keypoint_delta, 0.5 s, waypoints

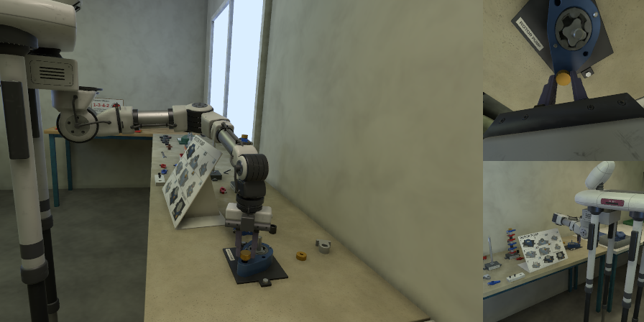R 39 388 670, 0 100 0, 100 0 -9, 27. Base. Camera 456, 2 22 98, 100 -7 0

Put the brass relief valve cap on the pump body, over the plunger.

R500508500526500498473501503 B500500500
